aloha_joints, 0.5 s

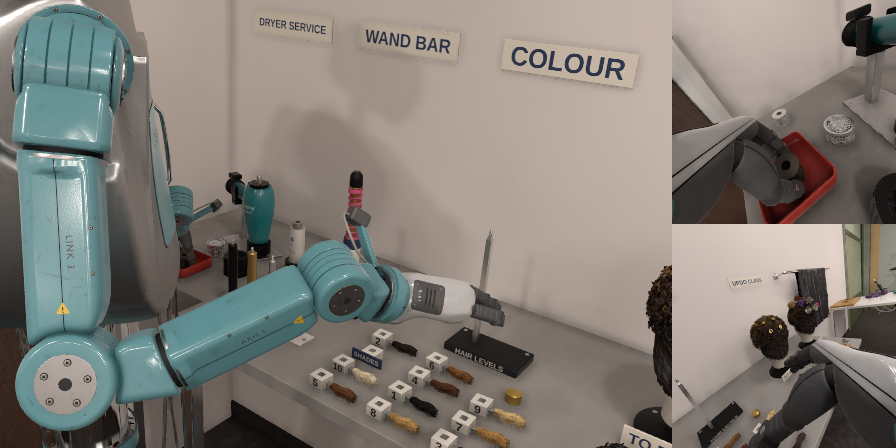R joints -5 21 9 119 36 -48 54, 478 -265 1037, 48 69 -55, 83 -55 4, 96, tips 15 -12 123, 21 106 124, 4 106 125. L joints -28 12 12 103 -27 -76 128, 189 490 785, 30 17 -94, 49 -87 -1, 33, tips 15 -21 124, 21 -69 126, 4 -69 126. Torso joints 429. Base. Camera 98 -969 1447, 28 89 -36, 96 -28 5
[-0.486, 0.206, 0.209, 1.796, -0.464, -1.320, 2.241, 0.34, 0.015, -0.021, 0.124, 0.021, -0.069, 0.126, 0.004, -0.069, 0.126, -0.096, 0.359, 0.152, 2.083, 0.634, -0.833, 0.934, 1.00, 0.015, -0.012, 0.123, 0.021, 0.106, 0.124, 0.004, 0.106, 0.125, 0.429, 0.000, 0.000, 0.000]

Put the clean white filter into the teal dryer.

[-0.530, 0.217, 0.284, 1.926, -0.398, -1.417, 2.182, 0.43, 0.015, -0.019, 0.124, 0.021, -0.075, 0.126, 0.004, -0.075, 0.126, -0.095, 0.359, 0.152, 2.084, 0.634, -0.833, 0.935, 1.00, 0.015, -0.012, 0.123, 0.021, 0.106, 0.124, 0.004, 0.106, 0.125, 0.429, 0.000, 0.000, 0.000]
